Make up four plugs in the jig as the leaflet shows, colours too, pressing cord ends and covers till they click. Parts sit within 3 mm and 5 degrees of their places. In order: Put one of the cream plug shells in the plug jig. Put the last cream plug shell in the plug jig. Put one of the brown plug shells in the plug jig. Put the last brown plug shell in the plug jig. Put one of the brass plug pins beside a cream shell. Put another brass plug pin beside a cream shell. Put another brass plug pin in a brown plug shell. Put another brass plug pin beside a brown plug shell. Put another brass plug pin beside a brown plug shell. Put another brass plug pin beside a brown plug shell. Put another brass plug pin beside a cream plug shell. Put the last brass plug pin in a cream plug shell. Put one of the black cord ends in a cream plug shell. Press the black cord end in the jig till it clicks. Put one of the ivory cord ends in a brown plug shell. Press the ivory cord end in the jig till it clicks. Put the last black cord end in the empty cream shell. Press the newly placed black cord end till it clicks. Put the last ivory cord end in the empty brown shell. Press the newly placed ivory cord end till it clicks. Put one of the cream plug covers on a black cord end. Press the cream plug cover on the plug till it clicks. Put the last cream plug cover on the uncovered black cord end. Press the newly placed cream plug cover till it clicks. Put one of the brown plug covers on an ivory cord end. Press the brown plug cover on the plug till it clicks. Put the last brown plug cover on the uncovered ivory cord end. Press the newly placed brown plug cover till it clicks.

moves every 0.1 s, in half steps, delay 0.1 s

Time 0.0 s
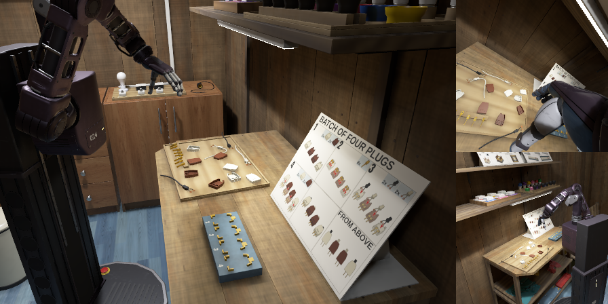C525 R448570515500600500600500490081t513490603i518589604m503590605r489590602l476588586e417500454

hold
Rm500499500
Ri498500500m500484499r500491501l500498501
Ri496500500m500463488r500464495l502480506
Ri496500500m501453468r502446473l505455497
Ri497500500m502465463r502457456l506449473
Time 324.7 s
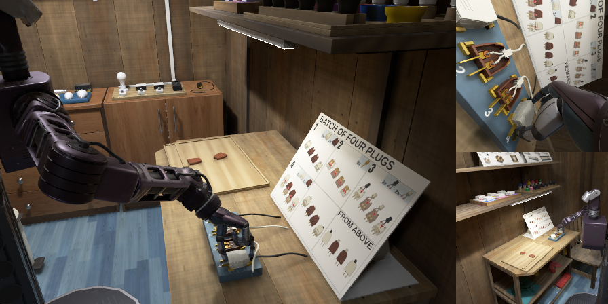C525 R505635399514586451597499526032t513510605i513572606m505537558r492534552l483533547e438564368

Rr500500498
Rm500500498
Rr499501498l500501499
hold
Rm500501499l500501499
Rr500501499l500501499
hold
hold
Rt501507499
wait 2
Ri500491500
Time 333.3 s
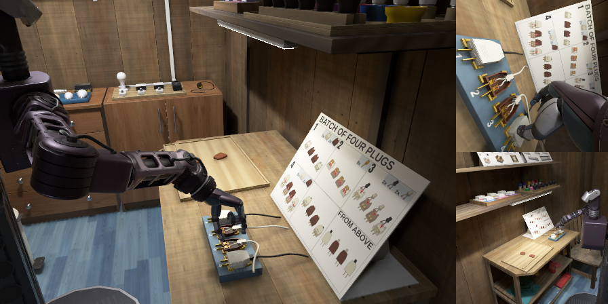C525 R501627411519589459589502546025t513513604i513565605m505537561r492534554l482533549e436561367

R469500595511450510500m500500501r500500501
R469500595510448508500
R469500595508448506500
R469500593507450502500
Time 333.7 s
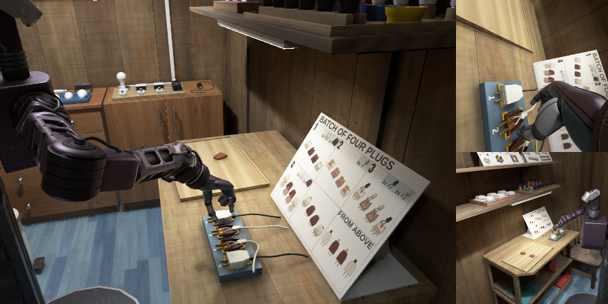C525 R495627431526593473567503574029t513511605i513568605m505537562r492534555l482533550e438563369

R469500595506450500500
R469500595506450500500
R469498595506448498500
R469500595505448495500e534526534
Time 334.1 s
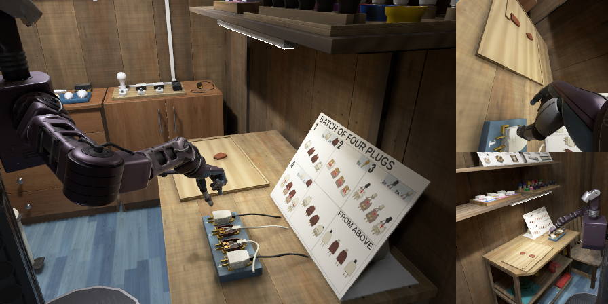C525 R489627451533594488536500593029t513511605i513568605m505537562r492534555l482533550e444568373

R469500595502450493500
R471500593502450491500
R469500593501450489500
R469500595501450487500
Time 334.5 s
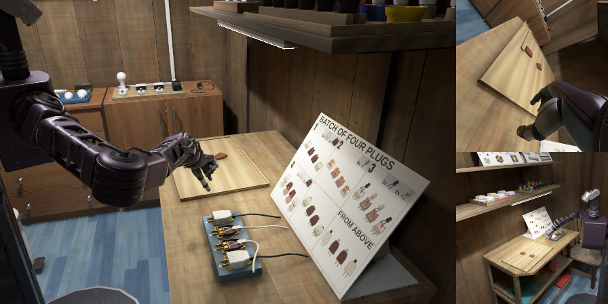C525 R483627470540592503500497600029t513511605i513568605m505537562r492534555l482533550e451574382

R467500596500450485500
R467500596500454485500
R466500604499466488500e539524585
R463500619498480492500
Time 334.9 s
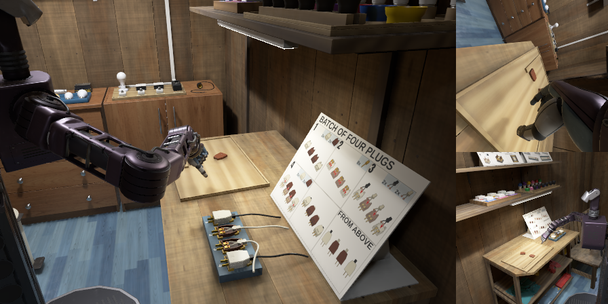C525 R476627494546587518464499593029t513511605i513568605m505537562r492534555l482533550e461582399

R461500628
R460500629
R463498617502500499500
R466500606
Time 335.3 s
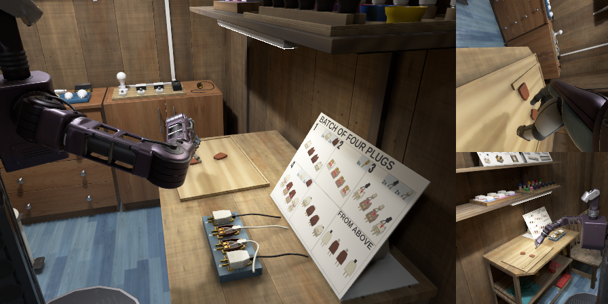C525 R468628520546587519461501592029t513511605i513568605m505537562r492534555l482533550e466589425

R474514581
R481530561
R488538532
R493536512
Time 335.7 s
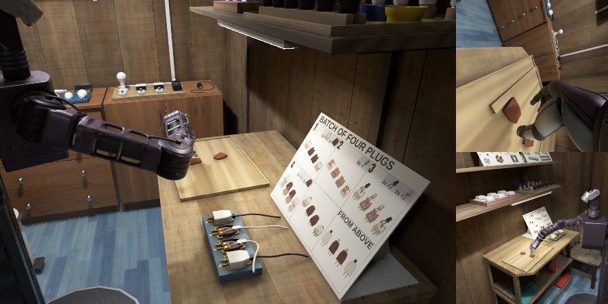C525 R465632533546587519461500592029t513511605i513568605m505537562r492534555l482533550e465592437

R496522501
R498508501
hold
hold
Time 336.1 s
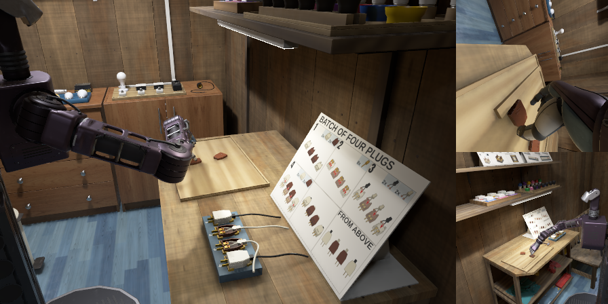C525 R464636533546587520461500592029t513511605i513568605m505537562r492534555l482533550e463595438

hold
hold
hold
R498498499
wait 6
R498508501
R499518502
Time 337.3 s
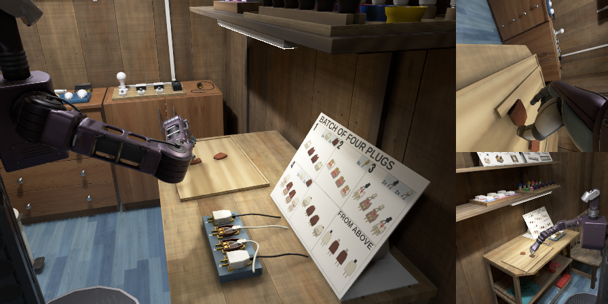C525 R464636533546587520461500592029t513511605i513568605m505537562r492534555l482533550e463595438

R499522502500502500500
R499520502
R498516501
R498512501
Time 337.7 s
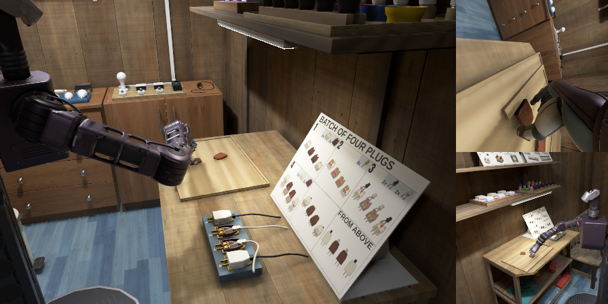C525 R464640533546587519462500592029t513511605i513568605m505537562r492534555l482533550e462598438

hold
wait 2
Rt500506500i500495500
hold
Ri500495500
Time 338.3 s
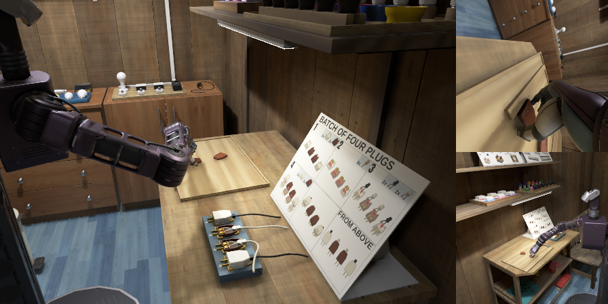C525 R464641533546587519462500592028t512511605i513567605m505537562r492534555l482533550e462598438

Rt501505500i500494500
Rt501505500i500494500
Rt501505500i500494500
Rt501504499i501495499l500500499
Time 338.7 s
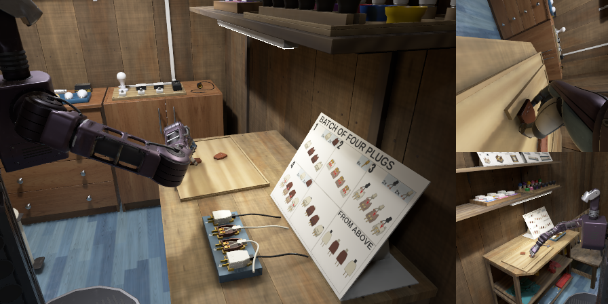C525 R464641533546587519462500592021t512516605i512562606m505537562r492534555l482533550e462598438

Rt501507499i501493499m500500498r500500498l500500498
R498498501m500500497
R498492501t501508499i501492499r500500497l501500498
R498482501t501507499m500500497l501500498
R498470501t501506499i501493499r500500498
R498470501m500500498r500501498l500501499
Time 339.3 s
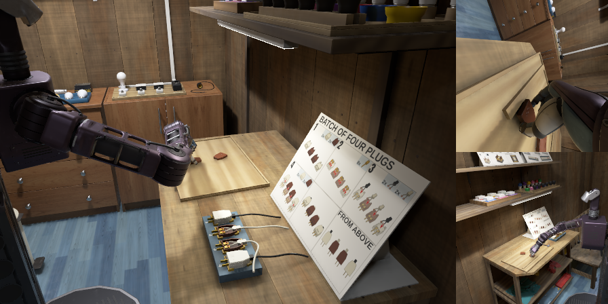C525 R464640533546587519462500592020t512517605i512561606m505537559r492534553l483533548e462597438

R499482502
Rl500501499
hold
hold
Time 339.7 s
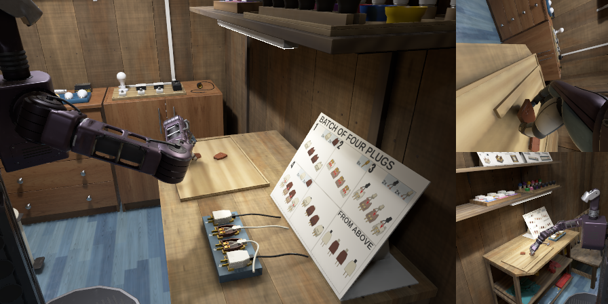C525 R465636533546587519462500592020t512516605i513561606m505537557r492535551l482534546e463595438

R498476494e509480496
R502456483501500498500
R513456447504502491500
R522470411509504485500
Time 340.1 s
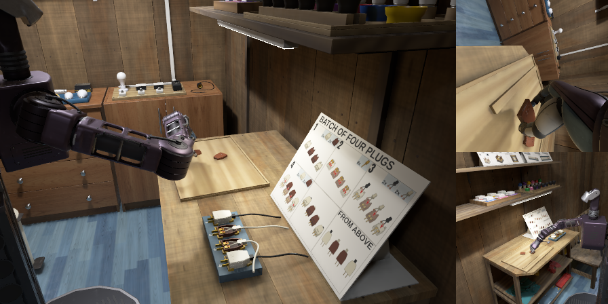C525 R465630531547586520462500592020t512516605i513561606m505537557r492535551l482534546e465592437

R529486385510506483500
R531496374510506483500
R532500371509506485500
R533500373505506488500
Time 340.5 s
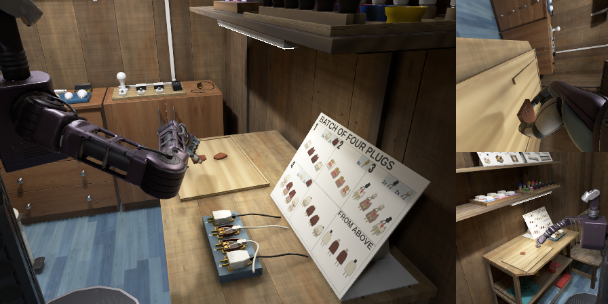C525 R472627507558578524466497594020t512516605i513561606m505537557r492535551l482534546e463590413

R535500373504506493500t500507499
R537502372503506497500t500508499i501492499
R535500375502506499500m500500499r500500499
R536500377501506502500l500500499
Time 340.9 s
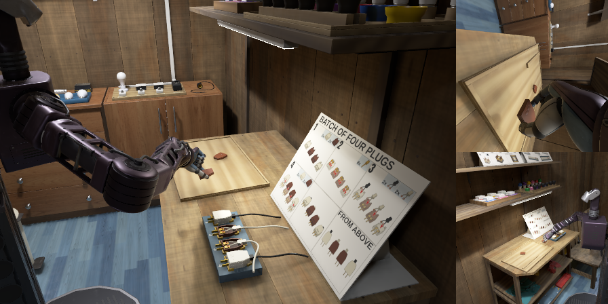C525 R480627480562575524469495595020t512517605i513561606m505537557r492535551l482534546e454581387

R534500386499506504500t500506499i500494499
R529500399497504505500i500493498
R527500408495504505500i500494499m500500501r500500501l500500501
R524500419496504507500i501494499
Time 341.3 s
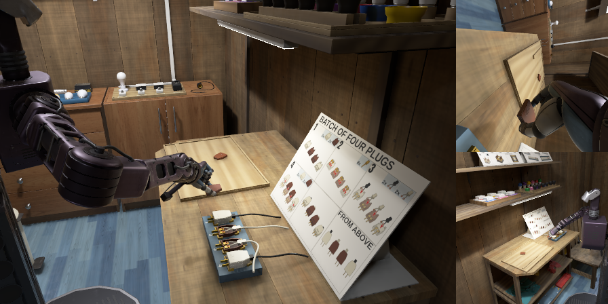C525 R487627457561576521473495596020t512516605i512561606m505537556r492535550l482534545e443568372

R522500428494502508500
R523498430494500510500
R523498424495500512500e474490480
R526498417495500514500e477498483
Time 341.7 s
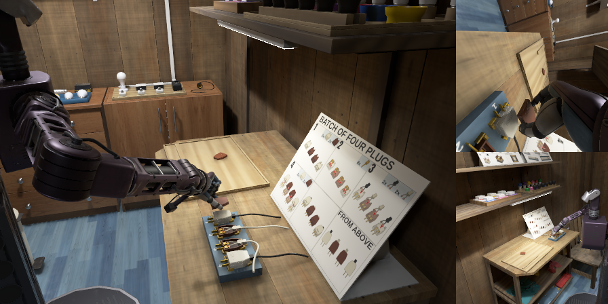C525 R492628441556581517474497597020t512516605i513561606m505537557r492535551l482534546e436562367

R523502422493500512500
R519510437493500512500
R511520464
R505528488
